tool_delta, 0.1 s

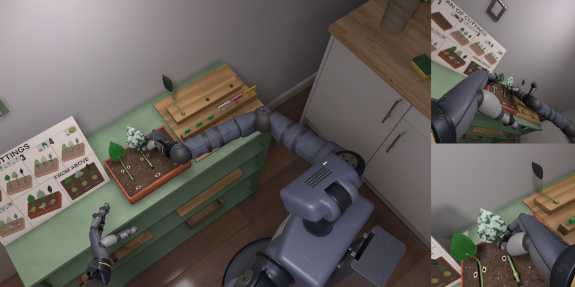R -254 1393 735, -79 61 -8, 2 15 99, 0, tips 15 38 124, 16 54 126, 7 45 64, -10 42 56, -22 41 51. L -265 1226 404, 61 19 77, 79 -6 -61, 96, tips 15 12 123, 21 -106 124, 4 -106 125, -13 -107 122, -28 -104 102. Base. Camera 1480, 2 88 47, 100 -2 0

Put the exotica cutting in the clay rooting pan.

R498500501t501509497i501491497r500500500l500500500 L500500500 B500500500
